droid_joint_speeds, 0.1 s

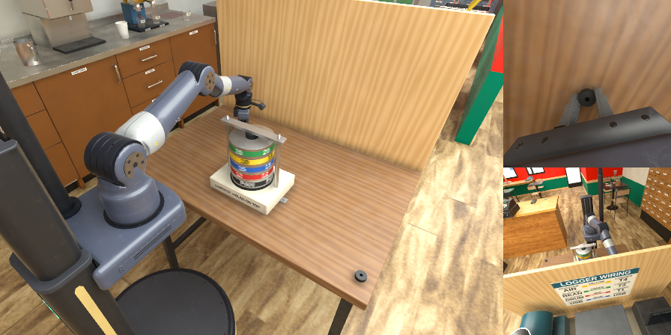R joints -8 84 26 0 71 -114, 718 98 15, -1 0 -100, -84 -54 1, 30. Torso joints 556. Base. Camera -225 -607 758, 63 45 -63, 57 -82 -1

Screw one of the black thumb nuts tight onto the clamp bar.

[0.00, 0.00, 0.00, 0.00, 0.00, 0.00, 1.00, 0.000, 0.000, 0.000, 0.00]
